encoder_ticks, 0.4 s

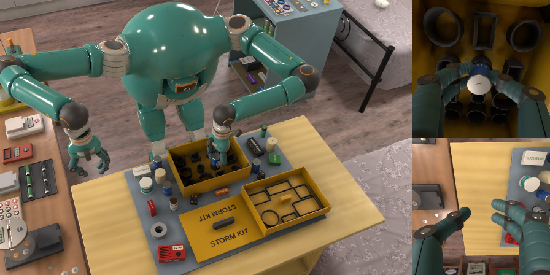R joints 126 109 -85 116 107 -91 -59, 427 -393 911, 2 1 -100, -5 100 0, 29, tips 0 -24 146, 12 23 146, -12 23 146. L joints 114 48 -82 115 -92 79 94, 418 25 757, -2 -5 -100, 100 4 -2, 21, tips 0 19 145, 12 -18 145, -12 -20 146. Torso joints 336. Base. Camera 1184 -361 1893, -59 26 -76, 37 93 3
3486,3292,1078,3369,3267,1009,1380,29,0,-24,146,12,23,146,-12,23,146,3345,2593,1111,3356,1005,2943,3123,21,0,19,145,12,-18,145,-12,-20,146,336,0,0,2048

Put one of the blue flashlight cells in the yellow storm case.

3486,3291,1078,3367,3267,1008,1380,30,0,-24,146,12,23,147,-12,23,147,3334,2590,1104,3351,991,2935,3122,6,0,-2,136,12,-3,140,-12,-2,141,335,0,0,2048
